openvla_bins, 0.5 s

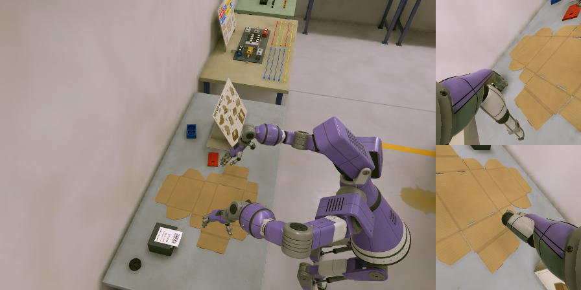R 126 96 1779, 30 65 70, -95 29 15, 42, tips 55 91 68, 26 144 97, 4 153 102, -17 145 98. L 2 373 1409, -2 80 61, 87 31 -38, 96, tips 15 12 123, 21 -106 124, 4 -106 125, -12 -107 122. Base. Camera 2202, 2 -71 -71

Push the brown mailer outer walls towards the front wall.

122 149 157 128 126 121 114 128 127 128 128 128 128 128 128 128 128 128 128 87 158 197 115 132 133 255 128 128 128 128 128 128 128 128 128 128 128 128 128 128 128
